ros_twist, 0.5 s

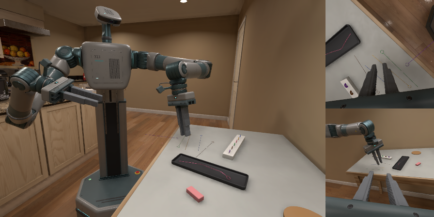R 598 -21 193, 19 94 -29, 92 -28 -29, 36. L 662 324 58, 17 13 -98, -94 -28 -20, 17. Camera 1265 58 304, -94 26 -22, 26 97 2

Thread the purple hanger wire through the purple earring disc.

right_twist: {linear: {x: 0.000, y: 0.000, z: 0.000}, angular: {x: 0.00, y: 0.00, z: 0.00}}
right_gripper: {position: 0.036}
left_twist: {linear: {x: -0.121, y: -0.002, z: -0.002}, angular: {x: 0.16, y: -0.11, z: -1.11}}
left_gripper: {position: 0.017}
